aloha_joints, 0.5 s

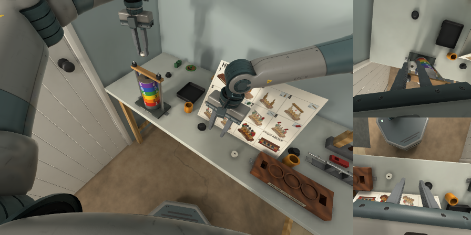R joints 104 30 -112 126 -89 71 -53, 466 -107 136, 0 1 -100, 56 83 1, 44. L joints 103 27 -99 57 -79 94 22, 773 267 273, 0 0 -100, -13 -99 0, 27. Torso joints 708. Base. Head 8 52. Camera 131 11 626, 61 9 -79, 14 -99 0
[1.795, 0.467, -1.722, 0.991, -1.382, 1.634, 0.385, 0.21, 1.815, 0.530, -1.950, 2.205, -1.554, 1.236, -0.920, 0.34, 0.708, 0.000, 0.000, 0.000, 0.141, 0.908]

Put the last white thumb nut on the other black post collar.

[1.849, 0.519, -1.755, 1.092, -1.341, 1.640, 1.345, 0.17, 1.780, 0.782, -2.069, 2.350, -1.718, 1.216, -0.925, 0.34, 0.707, 0.000, 0.000, 0.000, 0.141, 0.907]
